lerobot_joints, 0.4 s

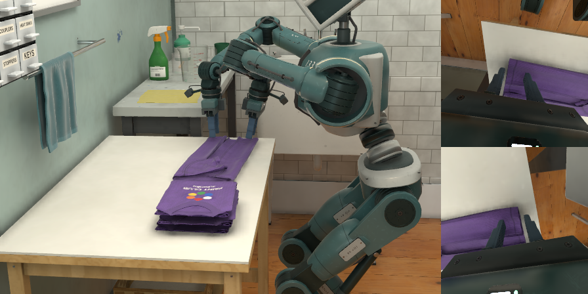R joints 113 43 -124 105 -75 70 59, 442 -209 794, -5 1 -100, -9 -100 0, 40. L joints 107 -24 -106 84 -84 72 -79, 317 -196 795, 20 -1 -98, 10 100 1, 40. Torso joints 249. Base. Camera 114 1966 1406, 13 -95 -29, -99 -13 -2
{"right_j1.pos": 112.8, "right_j2.pos": 43.2, "right_j3.pos": -124.0, "right_j4.pos": 105.0, "right_j5.pos": -75.3, "right_j6.pos": 70.2, "right_j7.pos": 58.9, "right_grip.pos": 37, "left_j1.pos": 106.8, "left_j2.pos": -23.7, "left_j3.pos": -106.3, "left_j4.pos": 84.3, "left_j5.pos": -83.5, "left_j6.pos": 71.6, "left_j7.pos": -79.3, "left_grip.pos": 37, "t1.pos": 249.1, "forward.pos": 0.0, "left.pos": 0.0, "turn_left.pos": 0.0}

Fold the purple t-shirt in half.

{"right_j1.pos": 111.4, "right_j2.pos": 42.8, "right_j3.pos": -124.7, "right_j4.pos": 104.8, "right_j5.pos": -76.4, "right_j6.pos": 68.8, "right_j7.pos": 59.3, "right_grip.pos": 37, "left_j1.pos": 103.8, "left_j2.pos": -23.7, "left_j3.pos": -106.5, "left_j4.pos": 83.7, "left_j5.pos": -86.4, "left_j6.pos": 72.4, "left_j7.pos": -79.1, "left_grip.pos": 37, "t1.pos": 248.0, "forward.pos": -0.2, "left.pos": 0.0, "turn_left.pos": 0.0}
